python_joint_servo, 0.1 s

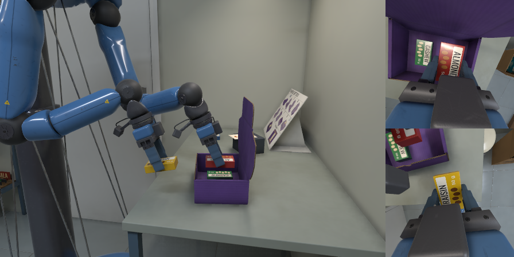R joints -15 -21 134 -5 -91 14, 368 -160 128, 37 0 -93, 0 -100 0, 54. L joints -40 21 84 -16 -87 40, 540 -85 118, 41 2 -91, 4 -100 0, 54. Torso joints 756. Base. Camera 528 -884 412, -9 97 -24, 100 9 0
right.servo_j([-0.265, -0.370, 2.330, -0.095, -1.587, 0.247])
right.gripper.move(0.054)
left.servo_j([-0.690, 0.362, 1.475, -0.277, -1.520, 0.704])
left.gripper.move(0.054)
torso.move(0.756)
base.move(0.000, 0.000, 0.000)

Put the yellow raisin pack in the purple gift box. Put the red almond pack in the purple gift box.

right.gripper.move(0.052)
left.servo_j([-0.690, 0.364, 1.407, -0.279, -1.457, 0.721])
left.gripper.move(0.052)
